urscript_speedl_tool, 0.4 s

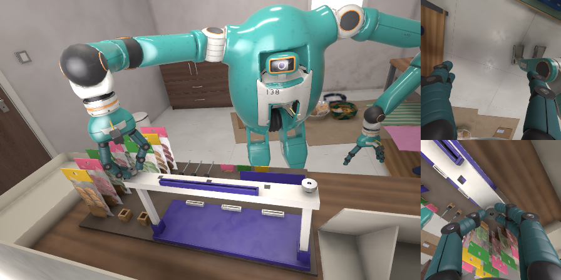R -237 278 389, -1 100 0, -84 -1 -55, 13, tips 0 -16 145, 12 14 147, -12 14 147. L 590 709 785, 0 100 0, -100 0 2, 126, tips 0 75 145, 12 -74 147, -12 -74 147. Base. Camera 1298, -9 52 85, 98 18 0

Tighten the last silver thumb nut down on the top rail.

speedl(in_tool([0.003, 0.002, 0.000, 0.00, 0.00, 2.03]), a=5) # right
rq_move(254) # right
set_thumb([0.000, -0.005, 0.003]) # right
set_index([0.000, 0.000, 0.000]) # right
set_middle([0.000, 0.003, 0.000]) # right
speedl(in_tool([0.000, 0.000, 0.000, 0.00, 0.00, 0.00]), a=5) # left
rq_move(0) # left
set_thumb([0.000, 0.000, 0.000]) # left
set_index([0.000, 0.000, 0.000]) # left
set_middle([0.000, 0.000, 0.000]) # left
set_base([0.000, 0.000, 0.000])
